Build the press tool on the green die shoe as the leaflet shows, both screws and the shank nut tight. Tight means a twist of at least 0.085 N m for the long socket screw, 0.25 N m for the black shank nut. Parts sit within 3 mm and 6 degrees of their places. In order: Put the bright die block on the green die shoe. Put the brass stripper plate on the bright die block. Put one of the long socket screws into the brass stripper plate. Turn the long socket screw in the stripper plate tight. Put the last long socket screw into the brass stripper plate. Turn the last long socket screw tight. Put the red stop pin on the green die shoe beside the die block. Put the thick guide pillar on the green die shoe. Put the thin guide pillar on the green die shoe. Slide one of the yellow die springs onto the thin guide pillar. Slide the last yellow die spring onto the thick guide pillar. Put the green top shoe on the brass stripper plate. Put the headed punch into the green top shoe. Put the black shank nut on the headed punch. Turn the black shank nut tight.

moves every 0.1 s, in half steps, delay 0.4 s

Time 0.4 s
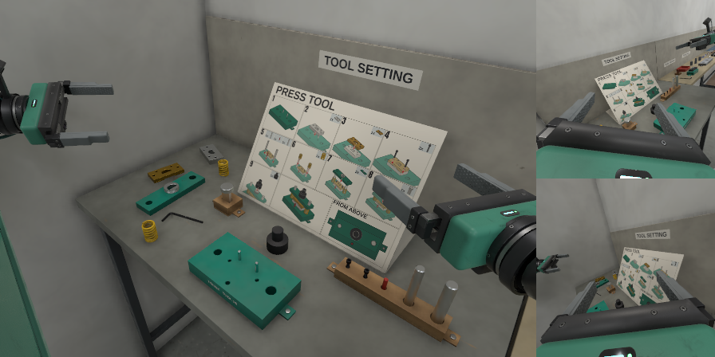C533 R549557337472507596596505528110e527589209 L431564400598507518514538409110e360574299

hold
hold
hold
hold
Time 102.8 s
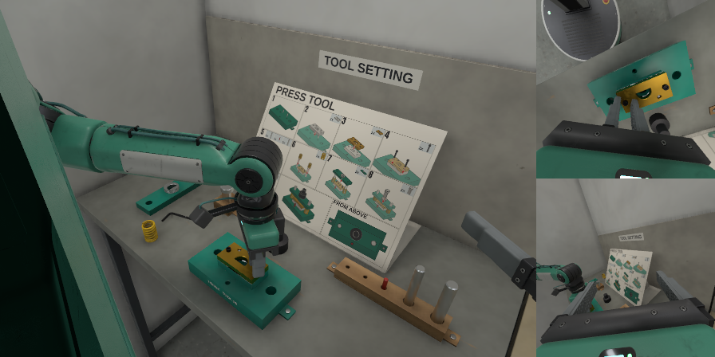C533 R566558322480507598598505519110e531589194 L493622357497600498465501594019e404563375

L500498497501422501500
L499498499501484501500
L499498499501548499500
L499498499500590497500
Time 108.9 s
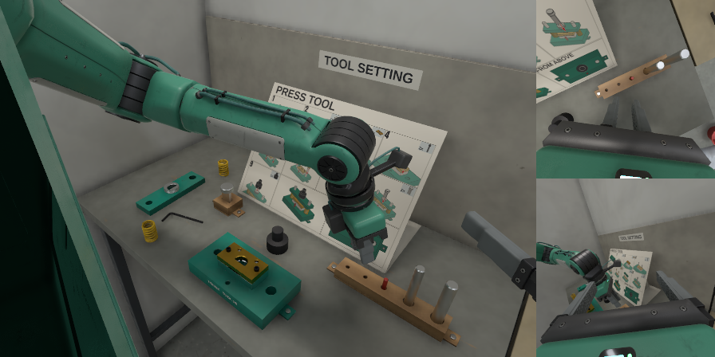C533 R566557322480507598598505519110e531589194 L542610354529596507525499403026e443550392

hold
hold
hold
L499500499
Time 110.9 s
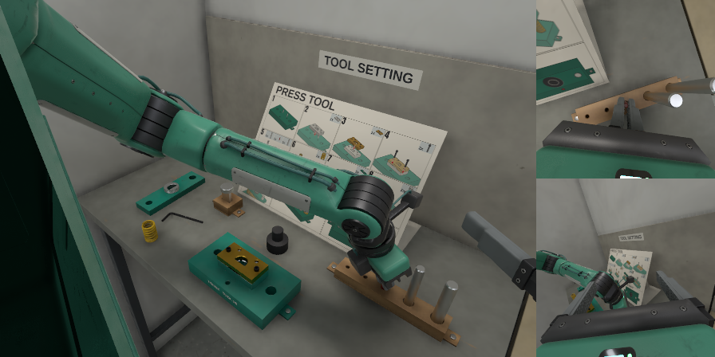C533 R566557322480507598598505519110e531590194 L553629355535593513535500406007e450560383

hold
L499500499
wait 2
L497476500
L497450500
L490428502
L477418501500496500500
L449422501499490501500
L419438501499486501500
L401458503500484500500
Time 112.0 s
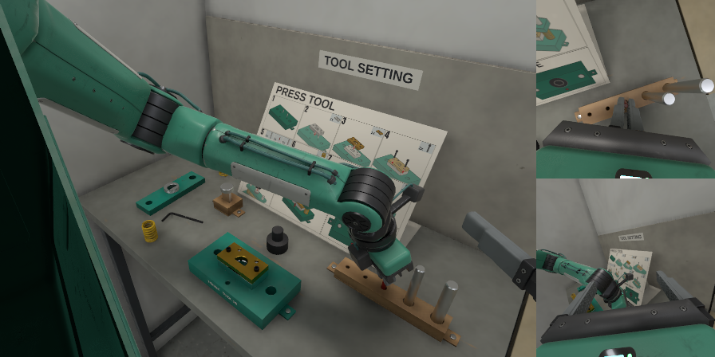C533 R566558322480507598598505519110e531590194 L553624355535593513535500406007e449558384

L393474503500482500500
L390484503501482501500
L390492503500482503500
L393498503499482501500
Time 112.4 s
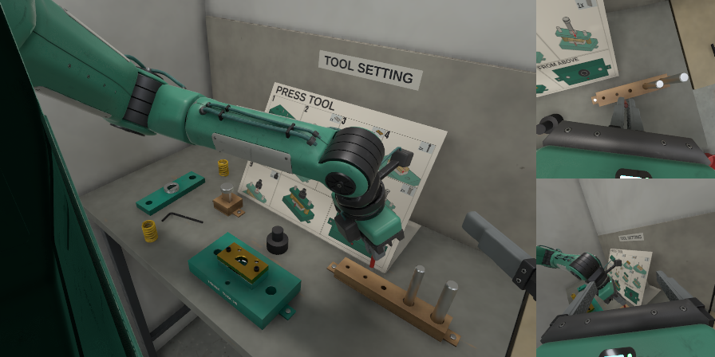C533 R566558322480507598598505519110e531590194 L545610355534593514540500408007e442553390

L394504501499482501500
L400508501501482501500
L404512502501482501500
L411516501500484500500
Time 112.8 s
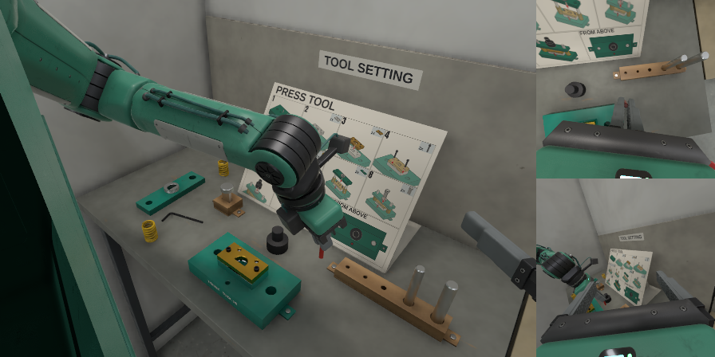C533 R566557322480507598598505519110e531590194 L519604356531593519553500415007e423547393

L417524501500486500500
L431534500500490503500
L446542499500492503500
L466548498500494500500
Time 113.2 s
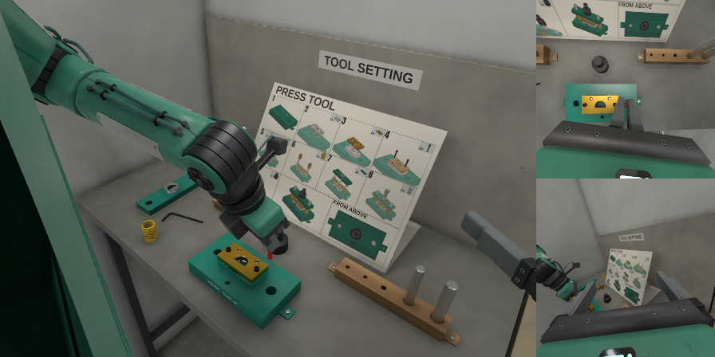C533 R566557322480507598598505519110e531590194 L498606357528593523564500423007e406540394

L483544498500496500500
L493526499
hold
L500500497
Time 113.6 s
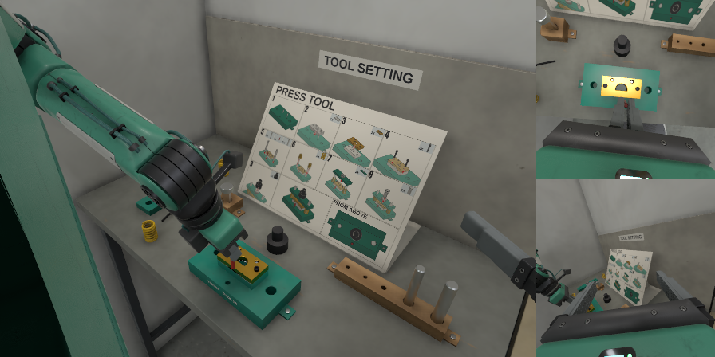C533 R566557322480507598598505519110e531589194 L482613357525593526570501429007e395534392

hold
hold
hold
hold
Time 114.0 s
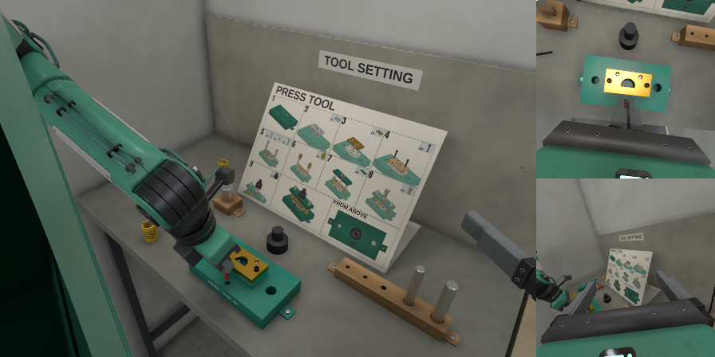C533 R566558322480507598598505519110e531589194 L480619357525593526572501430007e394535391

L501496496
hold
L500498497
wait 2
L499500499
L499504499501500499500
L500508497
L500510497
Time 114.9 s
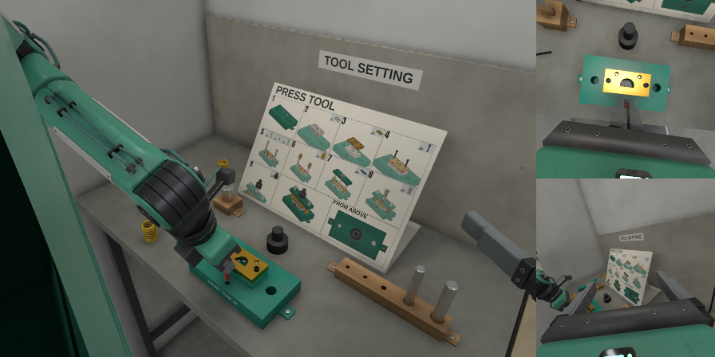C533 R566557322480507598598505519110e531589194 L480619357525593526571501430007e395536391

L500510497
L500508497
L499508499
L499510499
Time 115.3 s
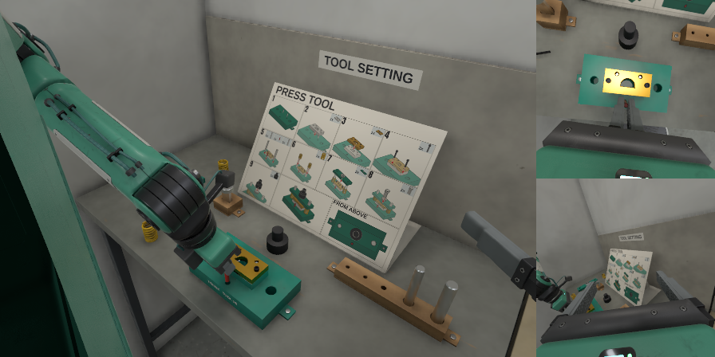C533 R566557322480507598598505519110e531589194 L480621357525593526571501430007e395536391

L499514499
L499516499
L499518499
L499520499
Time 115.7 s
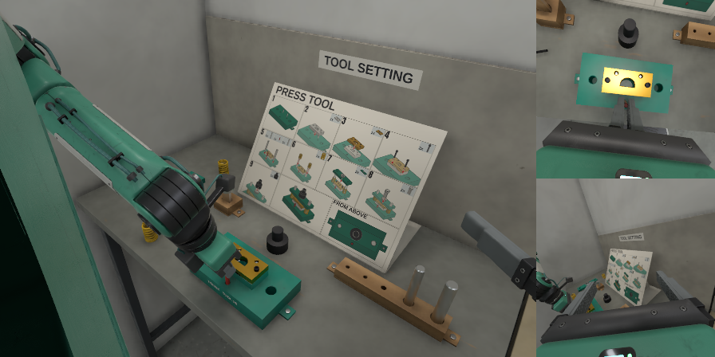C533 R566557322480507598598505519110e531589194 L480622357525593526571500430007e395537390

L500498500500500500500
hold
hold
hold
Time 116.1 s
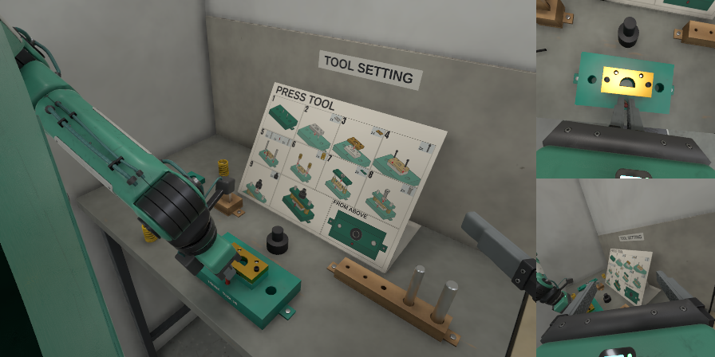C533 R566557322480507598598505519110e531589194 L480624357526593527571501430007e395538390

hold
L500498497500500500500
hold
hold
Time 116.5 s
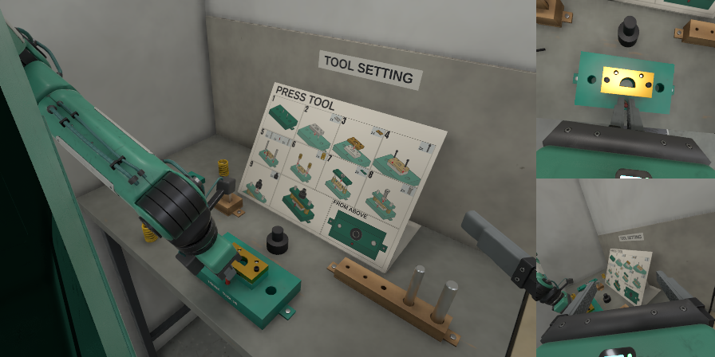C533 R566557322480507598598505519110e531590194 L480624357525593526571500430007e395538390

hold
L498498496500500500511
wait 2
L499498499
L499496499499500501500
L497484497493500507500
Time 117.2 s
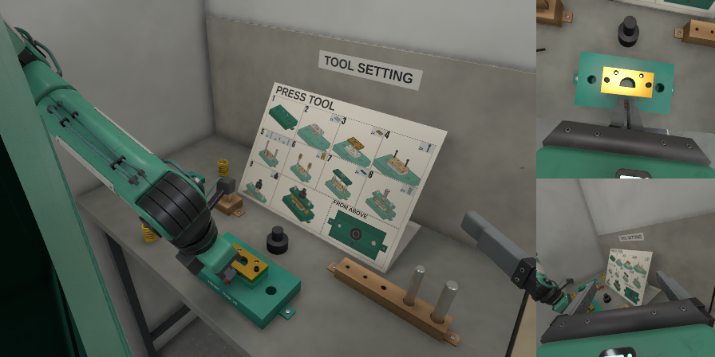C533 R566557322480507598598505519110e531589194 L480624357525593526571500430012e395538390

L494474497488500513500
L493470499483500517500
L493474496483500517492
L494484494483500517500
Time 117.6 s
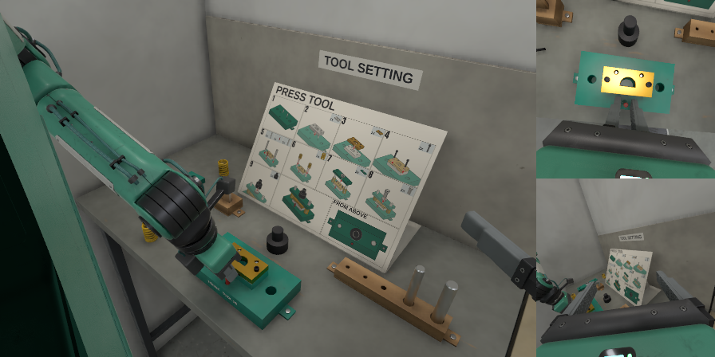C533 R566557322480507598598505519110e531589194 L480624357525593526571500430018e395538390

L491494495482500519488
L493498496481500517500
L494498497483500515500
L496498496492500509500
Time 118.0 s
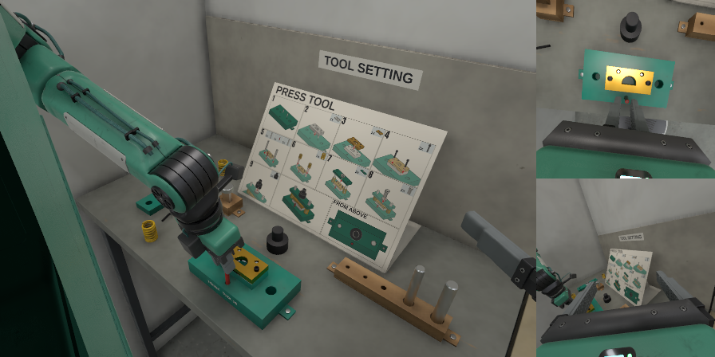C533 R566558322480507598598505519110e531589194 L479618356514598515571500430012e396533393

L498498496497500503500
hold
hold
hold
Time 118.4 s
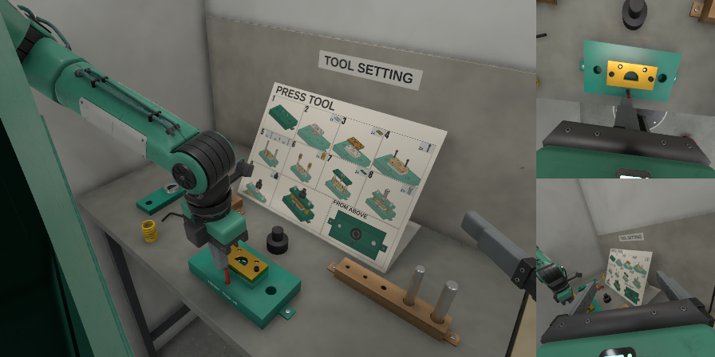C533 R566557322480507598598505519110e531590194 L478618356502600502571500430000e399532395

hold
L499500499
hold
L499500499
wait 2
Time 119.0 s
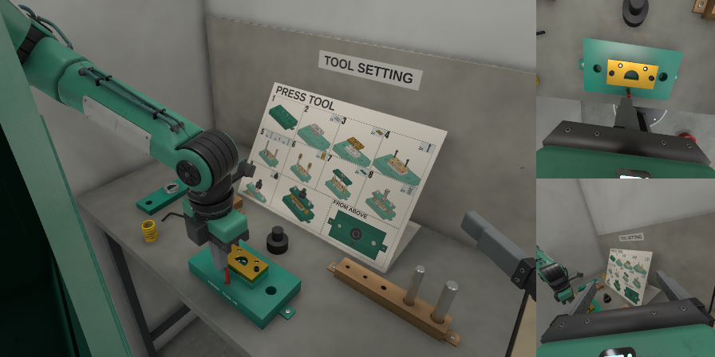C533 R566557322480507598598505519110e531590194 L478618356501600500571500430000e399532395

hold
L500500497
L503502500
L506504503
L506506503
L504506501500500503500
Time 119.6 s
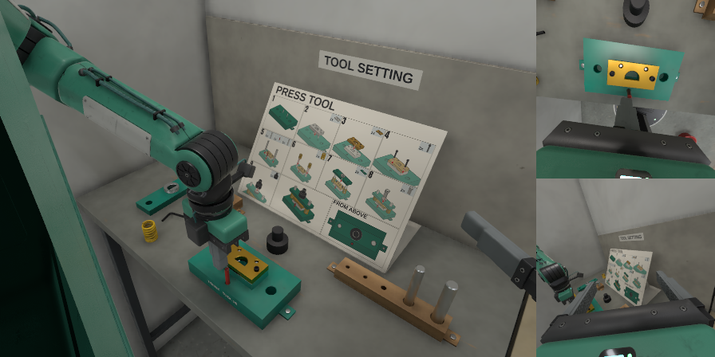C533 R566557322480507598598505519110e531589194 L478618356500600500571500430000e399532395

L503506500
L501508499500500500500
L499508499
L497510497
